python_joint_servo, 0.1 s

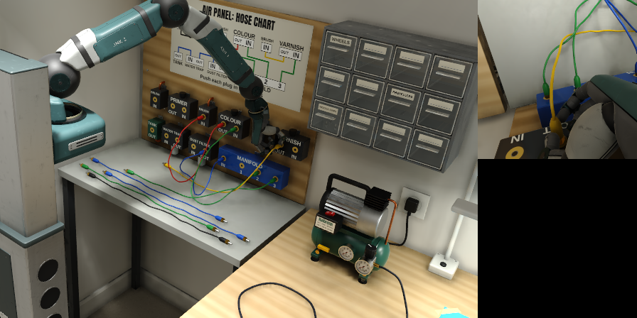R joints 30 53 83 19 -152, 640 -363 209, 57 -65 -51, -16 52 -84, 9, tips 18 30 106, 18 64 107, 7 43 73. Torso joints 770. Camera -746 -1068 897, 77 47 -43, 56 -82 10
arm.servo_j([0.517, 0.932, 1.451, 0.331, -2.656])
arm.gripper.move(0.009)
arm.move_thumb(0.018, 0.030, 0.106)
arm.move_index(0.018, 0.064, 0.107)
arm.move_middle(0.007, 0.043, 0.073)
torso.move(0.770)

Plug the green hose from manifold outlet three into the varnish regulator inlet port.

arm.servo_j([0.513, 0.892, 1.511, 0.311, -2.653])
arm.move_index(0.018, 0.063, 0.108)
arm.move_middle(0.007, 0.043, 0.074)
